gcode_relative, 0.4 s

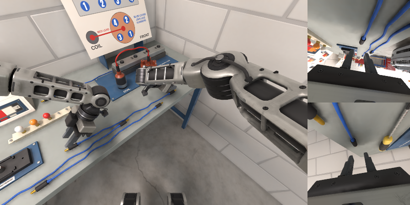R 595 -94 860, 46 -64 -62, 81 59 0, 32. L 300 316 859, -46 64 -62, -81 -59 0, 32. Base. Head 0 50. Camera 117 0 1294, 64 0 -77, 0 -100 0

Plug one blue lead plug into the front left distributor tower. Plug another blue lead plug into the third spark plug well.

T1 G91 G1 X-3.5 Y-2.7 Z-35.8 A0.0 B-0.5 C0.0 S28.7
T2 G91 G1 X-4.1 Y0.0 Z-35.0 A0.1 B-0.4 C-0.4 S28.2
